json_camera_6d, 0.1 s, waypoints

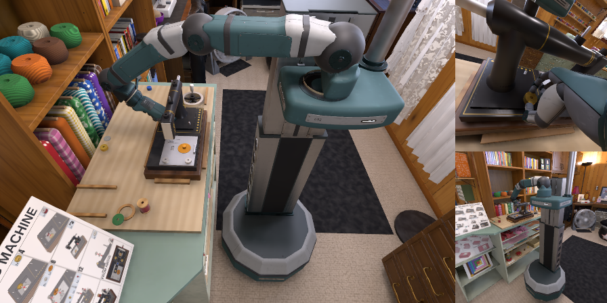R -235 -107 954, 17 47 86, 87 33 -36, 10, tips 13 29 109, 21 64 108, 6 45 69. Base. Camera 1606, 2 -66 -75
{"arm": {"position": [-0.235, -0.107, 0.954], "rotation": [0.453, -0.816, 0.359, 0.875, 0.330, -0.355], "gripper": 0.010, "thumb": [0.013, 0.029, 0.109], "index": [0.021, 0.064, 0.108], "middle": [0.006, 0.045, 0.069]}, "base": [0.000, 0.000, 0.000]}

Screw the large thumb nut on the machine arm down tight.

{"arm": {"position": [-0.233, -0.107, 0.955], "rotation": [0.454, -0.816, 0.358, 0.874, 0.331, -0.355], "gripper": 0.000, "thumb": [0.019, 0.038, 0.103], "index": [0.020, 0.054, 0.104], "middle": [0.006, 0.045, 0.068]}, "base": [0.000, 0.000, 0.000]}
